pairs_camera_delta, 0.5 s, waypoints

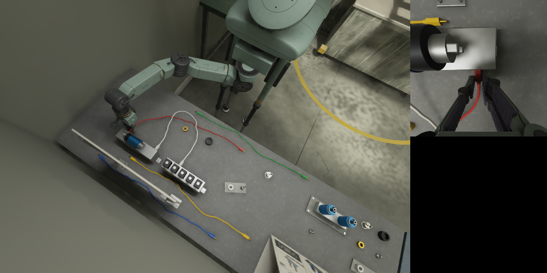R -383 -49 969, -11 42 90, -82 -54 15, 14. Base. Camera 968, 7 -36 -93

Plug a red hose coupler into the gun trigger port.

position x=-2 y=+4 z=-1 rotation rx=-1.0 ry=-0.8 rz=+0.2 grip=-14 | base forward=+0 left=+0 turn_left=+0.0
